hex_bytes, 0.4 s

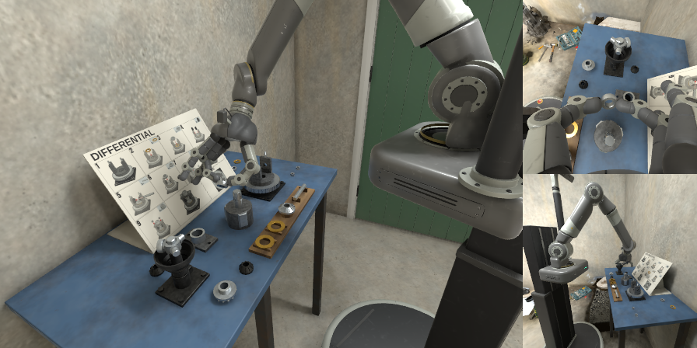R -118 342 602, -29 76 -58, -92 -5 40, 21, tips 0 -24 158, 30 94 176, 0 20 160, -30 95 176. Base. Camera 520, -3 47 88, 100 7 0

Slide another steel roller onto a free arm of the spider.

9EE936A0C791B668B1F5E800800800800800800800800800800800800800800800
